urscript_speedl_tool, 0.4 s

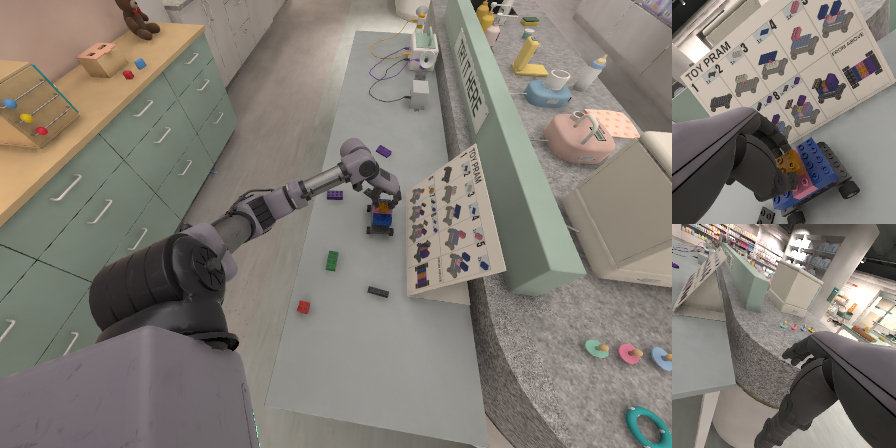R 345 579 -257, 1 96 26, 76 -18 63, 96, tips 15 -12 123, 26 105 124, 5 106 125, -16 106 122, -40 102 103. L 160 665 505, 2 100 -4, -100 2 8, 26, tips 14 -27 124, 22 -67 126, 5 -68 125, -12 -42 56, -28 -39 51. Base. Head 68 57. Camera 770, 0 84 54, 100 0 0

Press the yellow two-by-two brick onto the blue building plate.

speedl(in_tool([0.000, 0.000, 0.000, 0.00, 0.00, 0.00]), a=5) # right
rq_move(0) # right
set_thumb([0.000, 0.000, 0.000]) # right
set_index([0.000, 0.000, 0.000]) # right
set_middle([0.000, 0.000, 0.000]) # right
set_ring([0.000, 0.000, 0.000]) # right
set_little([0.000, 0.000, 0.000]) # right
speedl(in_tool([0.000, 0.001, 0.002, 0.00, 0.00, 0.00]), a=5) # left
rq_move(226) # left
set_thumb([0.003, 0.001, 0.000]) # left
set_index([0.000, 0.001, -0.002]) # left
set_middle([0.000, 0.000, 0.000]) # left
set_ring([0.000, -0.003, -0.003]) # left
set_little([-0.001, -0.002, -0.003]) # left
set_base([0.000, 0.000, 0.000])
set_head([0.00, 0.00])
